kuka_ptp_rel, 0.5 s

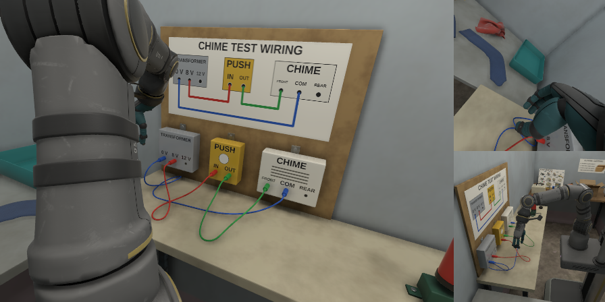R joints -61 16 -34 86 34 60 -54, 417 310 1054, -2 -10 -100, 31 95 -10, 25, tips 12 21 104, 18 58 105, 3 58 105. Torso joints 502. Base. Camera -29 -121 1243, 88 35 -33, 40 -91 9

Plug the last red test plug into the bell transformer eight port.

PTP_REL {A1 -0.05, A2 -0.01, A3 0.02, A4 -0.02, A5 -0.13, A6 -0.03, A7 0.42}
